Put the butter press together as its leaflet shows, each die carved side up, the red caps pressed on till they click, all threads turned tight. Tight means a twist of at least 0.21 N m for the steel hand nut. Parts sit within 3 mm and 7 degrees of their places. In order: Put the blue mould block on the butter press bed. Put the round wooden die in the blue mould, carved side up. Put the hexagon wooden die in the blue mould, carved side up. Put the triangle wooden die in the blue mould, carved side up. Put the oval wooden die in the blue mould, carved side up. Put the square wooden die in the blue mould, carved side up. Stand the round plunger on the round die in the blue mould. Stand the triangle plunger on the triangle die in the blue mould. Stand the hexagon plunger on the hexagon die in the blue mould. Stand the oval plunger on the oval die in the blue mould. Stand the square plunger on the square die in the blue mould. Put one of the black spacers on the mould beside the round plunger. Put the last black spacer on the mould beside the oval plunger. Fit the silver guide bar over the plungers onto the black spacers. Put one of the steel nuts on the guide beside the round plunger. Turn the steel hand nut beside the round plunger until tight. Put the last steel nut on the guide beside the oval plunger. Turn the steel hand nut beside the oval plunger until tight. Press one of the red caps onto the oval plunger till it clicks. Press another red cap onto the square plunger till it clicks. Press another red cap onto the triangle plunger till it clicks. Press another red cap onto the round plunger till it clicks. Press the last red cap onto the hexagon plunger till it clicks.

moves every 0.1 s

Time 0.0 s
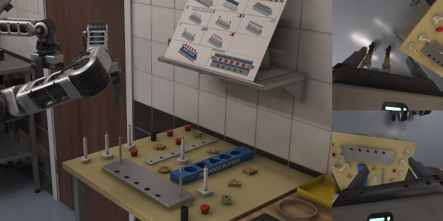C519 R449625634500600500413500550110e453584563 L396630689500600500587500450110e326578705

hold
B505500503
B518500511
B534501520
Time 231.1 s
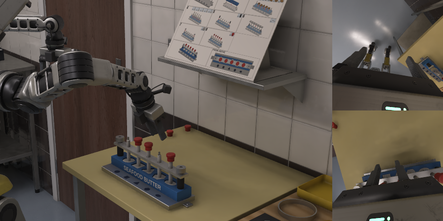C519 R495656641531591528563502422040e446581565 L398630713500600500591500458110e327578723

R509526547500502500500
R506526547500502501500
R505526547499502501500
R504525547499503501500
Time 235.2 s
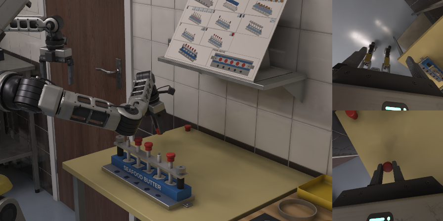C519 R494676705525596512548498412026e470637628 L398630713500600500591500458110e327579723

R482476456499502501500
R483474456499502502500
R484474456499502504500
R485475456499502505500
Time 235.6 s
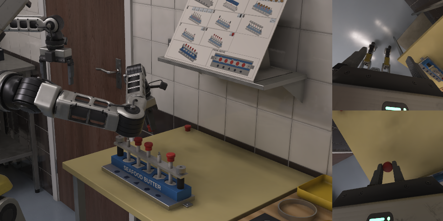C519 R486665686524597510546498411026e473630610 L398630713500600500591500458110e327579723

R484475456499502504500
R483478455499501504500
R482481453500501504500
R481484453500501503500
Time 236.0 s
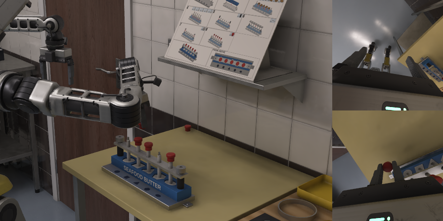C519 R479656666519598509545500410026e471614590 L398631713500600500591500458110e327579723

R480486453
R482490457500501501500
R485494464
R489500474500501501500
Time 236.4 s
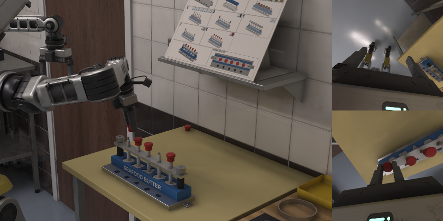C519 R472652649518598509543500410026e456590571 L398630713500600500591500458110e327579723

R494506486
R498507495
hold
hold
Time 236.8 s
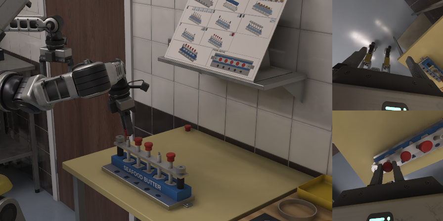C519 R469654644517598509543500410026e453588568 L398631713500600500591500458110e327579723

hold
R500502500
R501505500
R501507500
R500507500
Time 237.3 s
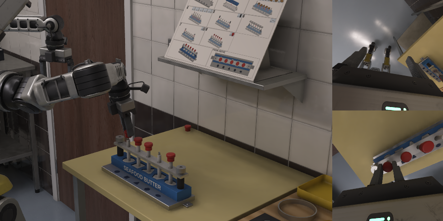C519 R470656644517598509543500410026e453588568 L398630713500600500591500458110e327579723

hold
hold
hold
R501504500
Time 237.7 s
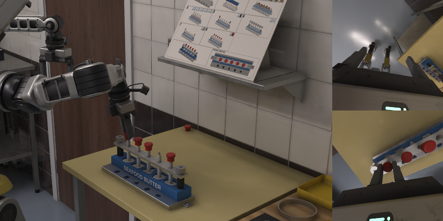C519 R470657644517598509543500410026e453588569 L398630713500600500591500458110e327579723

R501508500
R500510500
R500512500500500500500
hold
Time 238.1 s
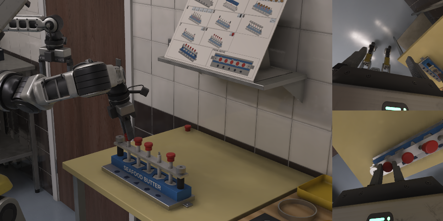C519 R470658644519598509543500410026e454588569 L398630713500600500591500458110e327579723

hold
hold
R500511499
R500510499
R500505499499500501500
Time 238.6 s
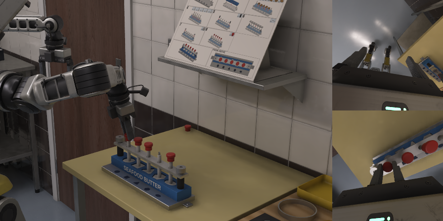C519 R470658644519598509543500410026e453588569 L398630713500600500591500458110e327579723

R500499499499500501510
R499498499
hold
hold
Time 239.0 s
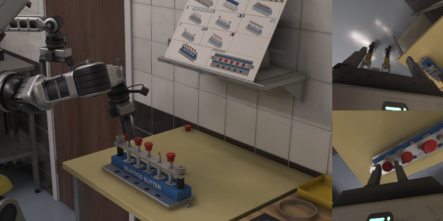C519 R469657644518598509543500410036e453588569 L398630713500600500591500458110e327579723

R500498500
R501491500
R502483501500499499500
R508484505502496496500
